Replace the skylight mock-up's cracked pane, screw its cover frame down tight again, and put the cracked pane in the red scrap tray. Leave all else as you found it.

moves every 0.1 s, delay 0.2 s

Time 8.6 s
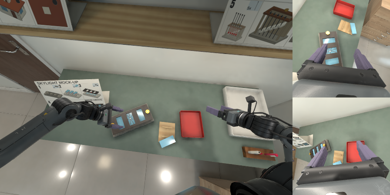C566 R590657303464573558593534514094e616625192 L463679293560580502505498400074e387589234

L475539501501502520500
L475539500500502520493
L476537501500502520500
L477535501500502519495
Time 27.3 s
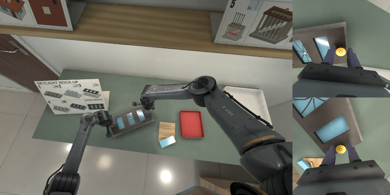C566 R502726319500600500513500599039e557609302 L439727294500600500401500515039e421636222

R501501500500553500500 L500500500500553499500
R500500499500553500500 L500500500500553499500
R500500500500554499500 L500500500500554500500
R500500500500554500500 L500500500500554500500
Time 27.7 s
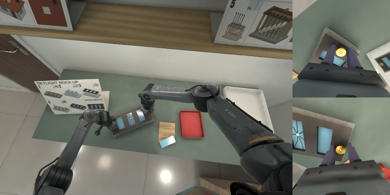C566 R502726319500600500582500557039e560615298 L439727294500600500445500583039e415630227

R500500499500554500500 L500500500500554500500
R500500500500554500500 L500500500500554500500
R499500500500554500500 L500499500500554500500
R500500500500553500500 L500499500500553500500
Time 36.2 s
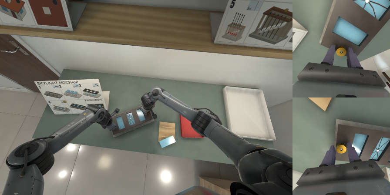C566 R502726319500600500412500452039e563637276 L439727294500600500546500411039e410608246

R500500499500532500500 L500500500500532500500
R500500500500512500500 L500500500500513500500
R500500502501503500500
hold
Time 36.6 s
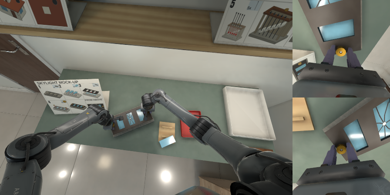C566 R502726319500600500400500501027e562640271 L439726294500600500497500400028e411604249

hold
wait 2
R500500501500476500500 L501500500500477500500
R500500501500453500500 L501500500500453500500
R500500501501446500500 L501500500500446499500
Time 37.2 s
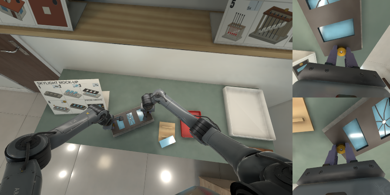C566 R502726319500600500400500497027e563639272 L439726294500600500502500400027e411605248

R500500501501445500500 L501500500500446499500
R500500500500445500500 L501500500500446500500
R500500500500445500500 L500500500500445500500
R500500500500445500500 L500500501500445499500
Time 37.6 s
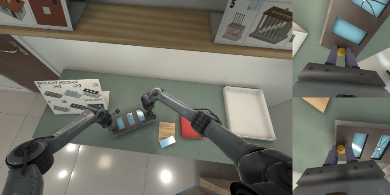C566 R502726319500600500434500425027e564634281 L439726294500600500574500433027e410611243

R500500500500445500500 L500500501500446500500
R500500500500446500500 L500500501500446500500
R500500500500446500500 L500500501501446500500
R500500500500446500500 L499500501500446500500
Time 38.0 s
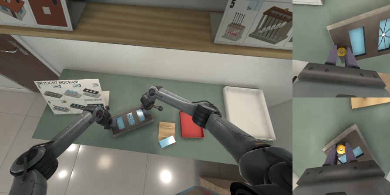C566 R502726319500600500513500401027e564628287 L439726293500600500599500511027e410618238

R500500500500446500500 L499500501500446500500
R500500500500446500500 L499500501500446500500
R500500500500446500500 L499500500500446500500
R500500500500446500500 L499500500500446500500
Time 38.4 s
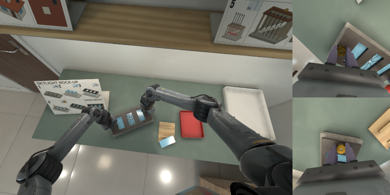C566 R502726319500600500576500435027e563624292 L440726294500600500566500575027e411622234

R500500500500446500500e494484512 L499500500500446500500
R500500500500446500500 L499500500500446500500
R500500500500447500500 L499500500500447500500
R500500500500446500500 L499500499500446501500
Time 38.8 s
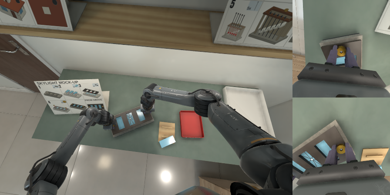C566 R502726319500600500597500524027e560616298 L440726294500600500479500598027e415629228

R500500500500446500500 L499500499500446500500
R500500500500446500500 L499500499500446500500
R500500500500446500500 L499500499500446500500
R500500500500447500500 L500500499500447500500e512512489
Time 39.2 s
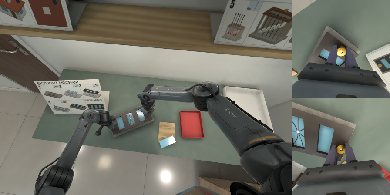C566 R502726319500600500548500588027e557610301 L439726294500600500413500549027e420635223

R500500500500446500500 L500500499500446500500
R500500500500446500500 L500500499500446500500
R500500500500449499512 L500500499500450500512
R500500500500466500500 L500500498500466500500
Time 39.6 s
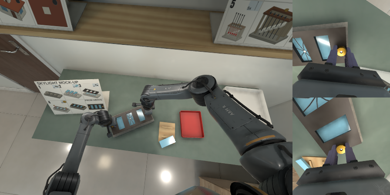C566 R502726319500600500467500594027e553604304 L439726294500600500405500469027e426640218

R500500500500485500500 L500500499500485500500
L501500499
R499500500500505500500 L502499501500506500500
R499500500500526500500 L501499501500526500500
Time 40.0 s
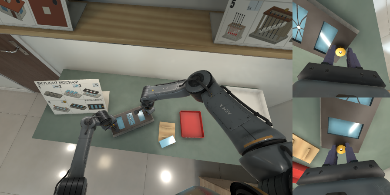C566 R502726319500600500430500572039e551601305 L439726293500600500427500432039e430642215

R499500500500545500500 L500500501500545500500
R499500500500553500500 L499500500500553500500
R499500500500554500500 L500500500500554500500
R500500500500554500500 L500500500499553500500
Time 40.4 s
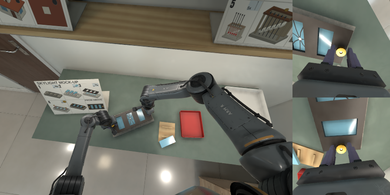C566 R502726319500600500471500596039e554606303 L439726294500600500403500474039e424639219

R500500499500554500500 L500500500499553500500
R501500500500554499500 L500499501500554499500
R500500500500554500500 L500500500500554499500
R499500500500554500500 L500500500500554500500
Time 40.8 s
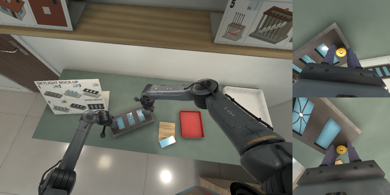C566 R502726319500600500552500585039e558612300 L439726294500600500416500554039e418633225

R500500500500554500500 L501500500500554500500
R500500500500554500500 L501499500500554500500
R501500500500554500500 L500499500500554500500
R500500500500553499500 L499500500500554500500
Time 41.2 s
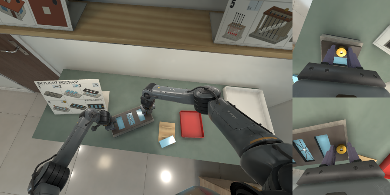C566 R502726319500600500598500518039e562618296 L439726294500600500484500599039e413627230

R499501500500553499500 L500500500500553500500
R499500500500554500500 L500500500500553500500
R501500500500554500500 L500500500500554500500
R501500500500554500500 L501500500500554500500
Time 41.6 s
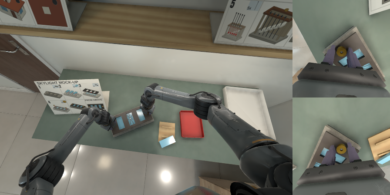C566 R502726319500600500580500439039e563624292 L439726294500600500562500578039e411621234

R499501500500554500500 L500499501500554500500
R499501500500554500500 L500500500500554500500
R500500500500554500500 L500500500500554500500
R500500499500553500500 L501500500500554500500
